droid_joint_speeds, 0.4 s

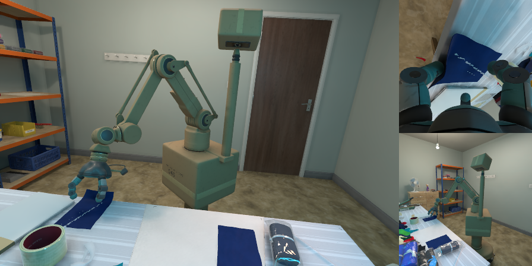R joints -6 44 147 18 68 -42, 631 133 794, 33 33 -88, 62 63 47, 84, tips 0 -52 120, 46 26 120, -46 26 120. Torso joints 11. Camera 756 846 1218, -64 -73 -26, -76 64 7

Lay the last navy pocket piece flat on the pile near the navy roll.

[0.00, 0.00, 0.01, 0.00, 0.00, 0.00, 0.63, 0.000, 0.035, 0.000, -0.029, -0.016, 0.000, 0.029, -0.015, 0.000, 0.000]
